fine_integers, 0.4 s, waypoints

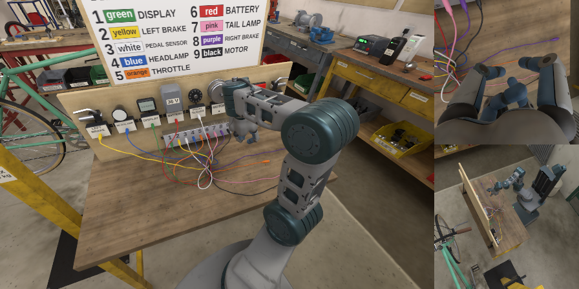R 456 -237 174, 12 -31 -94, -93 -38 0, 12, tips 0 -16 158, 45 0 157, 0 15 157, 23 0 98. Base. Head -27 43. Camera 14 125 671, 64 -34 -69, -46 -89 0
45582,-23728,17407,24231,-16321,4109,1233,0,-1594,15800,4470,0,15715,0,1539,15730,2346,0,9817,0,0,0,-4793,7575

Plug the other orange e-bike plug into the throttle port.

43004,-29198,12872,21081,-21507,1817,1276,0,-1597,15798,4478,0,15709,0,1628,15741,2338,0,9815,11,1,-3,-4765,7574
